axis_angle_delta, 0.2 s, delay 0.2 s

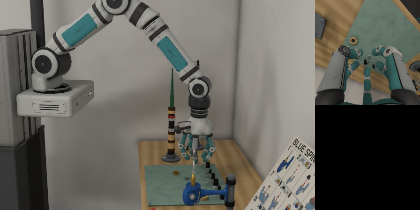R 614 -90 135, -1 1 -100, 15 99 0, 47, tips 0 -31 147, 30 -10 147, 18 26 147, -19 25 147, -30 -10 146. Camera 629 -1504 681, -11 96 -25, 99 11 1

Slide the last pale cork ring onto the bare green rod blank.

position: 2.6 -5.9 -5.3; rotation: -0.04 -0.04 -1.00 3.2; gripper: 4.7; thumb: 0.0 0.0 0.0; index: 0.0 0.0 0.0; middle: 0.0 0.1 0.0; ring: 0.0 0.0 0.0; little: 0.0 0.0 0.0
